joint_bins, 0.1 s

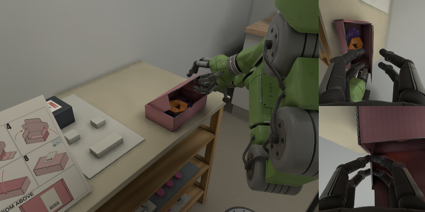R joints -28 -62 60 101 -24 -52 -31, 473 -111 104, 90 -1 -44, 4 100 5, 0, tips 18 -7 143, 18 5 142, -18 6 143, -18 -6 143. L joints -57 -55 71 109 -9 -107 -102, 401 17 201, 81 0 -59, 59 0 81, 32, tips 18 24 147, 18 -24 147, -18 -24 146, -18 24 146. Torso joints 686. Base. Camera -2 667 603, 54 -62 -57, -75 -67 1

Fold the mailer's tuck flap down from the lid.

128 127 130 125 126 130 130 0 128 128 128 128 128 128 128 128 128 128 128 128 133 133 126 122 128 135 124 40 128 124 128 128 132 128 128 132 128 128 124 128 130 128 128 128
